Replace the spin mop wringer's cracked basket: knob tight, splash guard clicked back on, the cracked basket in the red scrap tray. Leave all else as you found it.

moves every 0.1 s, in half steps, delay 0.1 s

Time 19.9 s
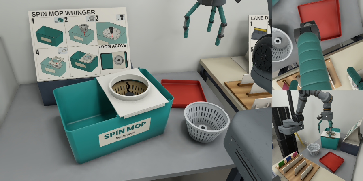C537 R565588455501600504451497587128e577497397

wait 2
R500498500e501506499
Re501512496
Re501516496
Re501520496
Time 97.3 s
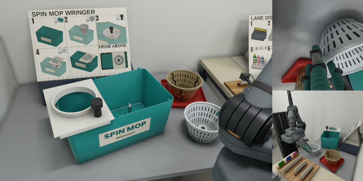C537 R590654414461584539463524410034e601537371

hold
hold
hold
R500500500500500500476
hold
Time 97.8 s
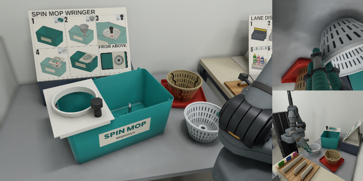C537 R589654414462584539463525410025e600537371

hold
hold
hold
hold
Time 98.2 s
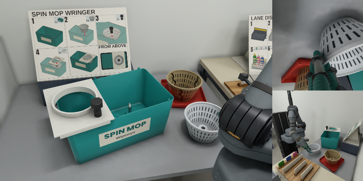C537 R589653414462584539463525410012e600537371

hold
hold
R500468500
R499434501500498500500
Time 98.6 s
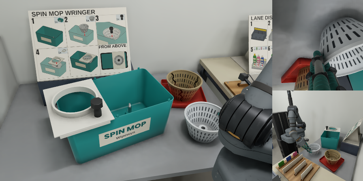C537 R589653414462584539463525411012e600537371

R496408504499492501500
R494394508499488501500
R496386513500484503500
R493384513500480503500
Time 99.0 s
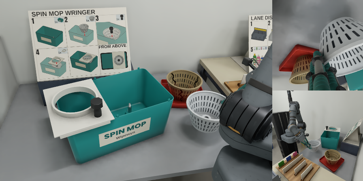C537 R589635415461584537468525409011e590527365

R491386514500476503500
R487388518500476503500
R470394521501474504500
R449406525501470504500
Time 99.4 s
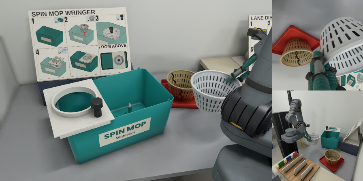C537 R587610418455585529483524404011e581522361

R423428528501468504500
R404454530500468503500
R389478530500470503500
R385490529503470503500
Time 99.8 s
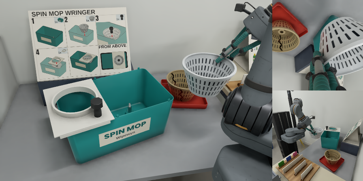C537 R571595423449584517506524403012e577522362

R387496527503472503500
R387498527501472504500e474518531
R387500527501472504500
R388500526503474503500
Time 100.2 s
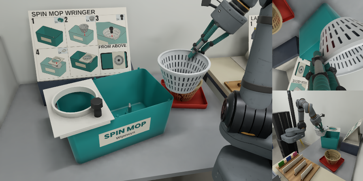C537 R546593429446584506527524407012e572524368

R388498529501474501500
R387498527500472503500
R387500527501472504500
R389506527501474504500
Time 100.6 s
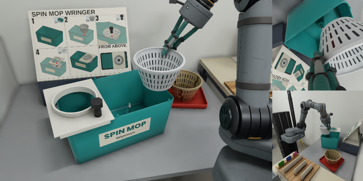C537 R522593434446584494547523415012e564529380

R398528525501478504500
R412556522501482504500
R443584514501490504500
R472598508
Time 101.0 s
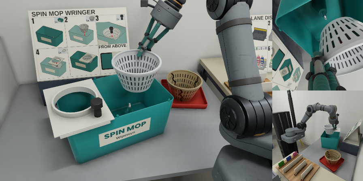C537 R500600438448584484561524425012e554539393

R489586503
R496562501500500500500e489530506
R499534501e493520504
hold
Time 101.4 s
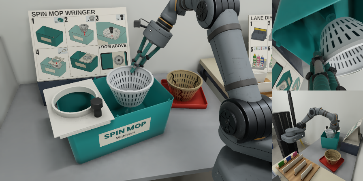C537 R495618439447583484562525426012e551545395

hold
hold
R490506496497500500500
R482512493
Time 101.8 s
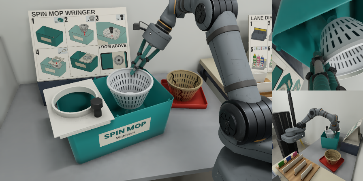C537 R495619439447583484562525426012e550546396

R477514491497500500500
R482514493497500500500
R490518496
R496520499499500501500
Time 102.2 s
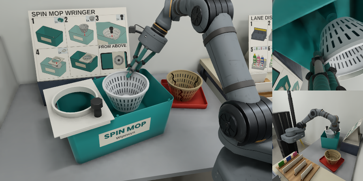C537 R491622437447583482562524425012e548548396

R501522499
R500528500
R500540500
R499550496
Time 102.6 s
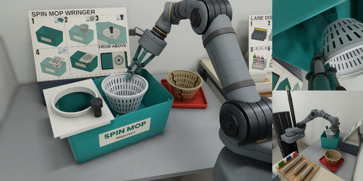C537 R491625438446582481561523424012e548550398

R500554494
R500556492
R500550486
hold
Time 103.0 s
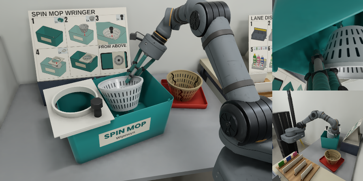C537 R491630440444581482559524423019e548552399

hold
hold
R497520477
R497508477
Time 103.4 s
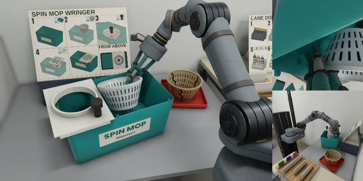C537 R491631440443580483558524422020e548553400

R497496480
R500488486
R503482492
R506478500
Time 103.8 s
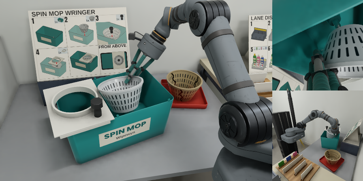C537 R490628437446582482561523424017e547551397

R504474501
R503472503
R506472503
R514474506
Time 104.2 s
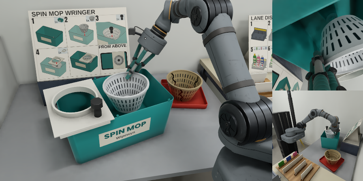C537 R491623437447583482562523425012e548548396

R521480507
R521488507
R514494506
hold
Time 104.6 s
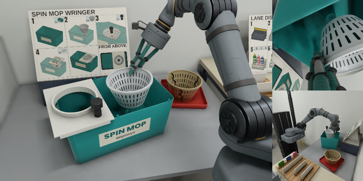C537 R495618439447583482562524425012e550546397

hold
hold
R499506499499500504500
R496514499500500508500
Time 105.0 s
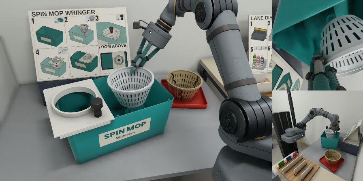C537 R495618439447583482562524425012e551546397

R494518500501500510500
R496514499500500508500
R499508501
R500502500
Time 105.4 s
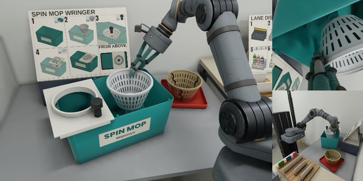C537 R494621439442579483560528425012e552547397

R500500500499500501500
hold
hold
R501506499
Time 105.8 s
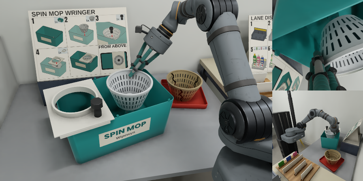C537 R494622439441579482560528425012e552547398

R500514497
R499520499
R500520500
R500520500
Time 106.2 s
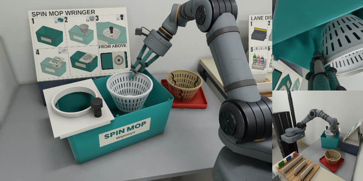C537 R494625439441579482560528425012e551548398

R500522500e497516500
R500526500
R500530500
R501532499
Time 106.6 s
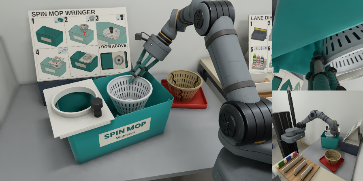C537 R494630439441579482560528425012e551551399

R501530499
R501516499
R500504500
hold
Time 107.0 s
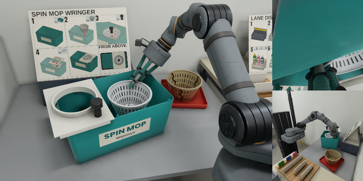C537 R494635439441579482560528425012e551554400

hold
R501502499500500500522
hold
hold
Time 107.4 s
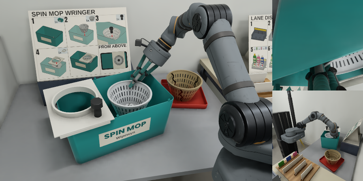C537 R494635439441579482560528425014e551554400

hold
hold
hold
hold
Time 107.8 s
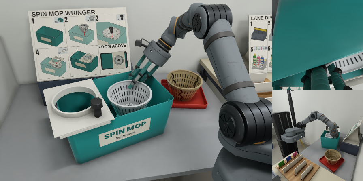C537 R494636439441579482560528425034e551554400

hold
R513472504504496499500
R525442506509490497504
R526418495516478496500
R514410477523464495513
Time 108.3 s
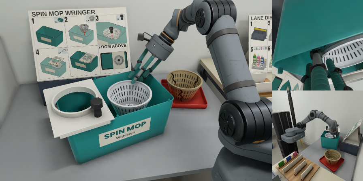C537 R498627440443580483564531430037e552550399

R489424455530448490500
R467444435535438488515
R453454423537432486500
R453458420537432486512
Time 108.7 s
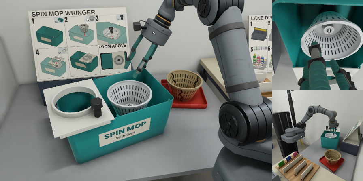C537 R495612429455588484587539469055e549540389

R454466422533430488500
R453472420530430488500
R451480422527430485500
R450488418523428483500e449502451
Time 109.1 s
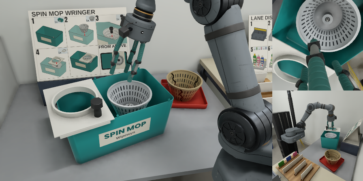C537 R485605411471595488591531527064e541534374

R450498418520428483500
R448504416517426483500
R451506419516428482500
R453506423514432483500
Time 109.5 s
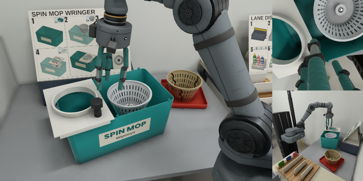C537 R475604393489599493565512575064e530534364

R461504435513444487500
R472504455509460492500
R486502477504480496500
hold
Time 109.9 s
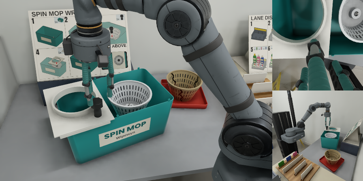C537 R467605380500600500533500594064e521537356

R500500500
hold
R500502500500500500497
R500516500
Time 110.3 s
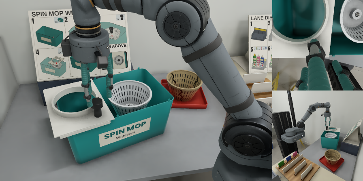C537 R467605380500600500533500595064e520538355

R500532497499500499492
R500536497
R500534500500500500494
R500530500
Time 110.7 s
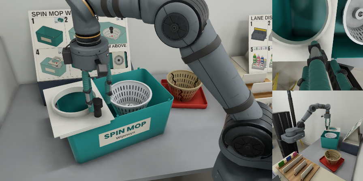C537 R467612380501600500532500595054e520538355

R501526499
R500516500
hold
R500500500
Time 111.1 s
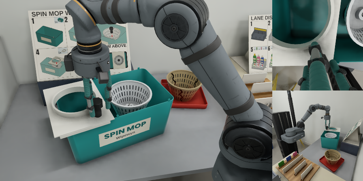C537 R467616380500600500532500595051e520538354

R500500500500500500479
hold
hold
hold
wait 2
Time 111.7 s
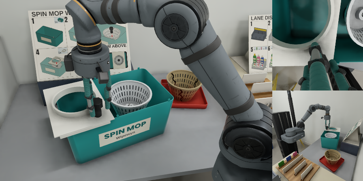C537 R467616380500600500532500595046e520538354

hold
hold
hold
R500500500500500500490
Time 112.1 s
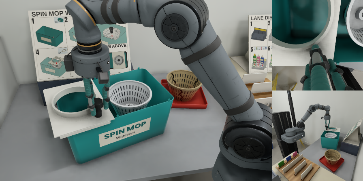C537 R467616380500600500532500595038e520538354

hold
hold
hold
hold
R506478509500490500500
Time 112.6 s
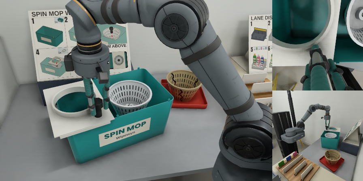C537 R467616380500600500532500595038e520538354

R514458520500476500500
R529468541499456501500
R541494558499438501500e525492531
R545504565499430499500
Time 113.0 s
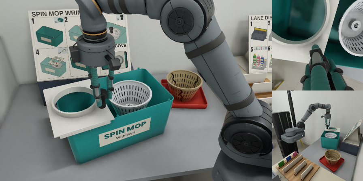C537 R472611386500600500508500600038e523537358

R545504565500428497500
R546506567501426499500
R548506568500428500500
R546504564499428501500
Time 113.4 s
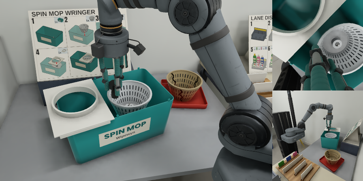C537 R481612401500600500455500589038e528535366

R543506564500428500500
R539520557500428500500
R532536547500428500500
R522558531500428500500
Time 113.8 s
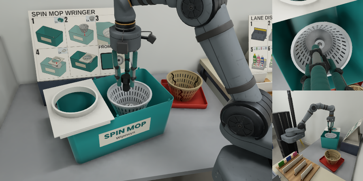C537 R490615414500600500415500553038e534535376

R513574518500432500500
R503570506500446500500
R500554500501464501500
R501528499501482501500
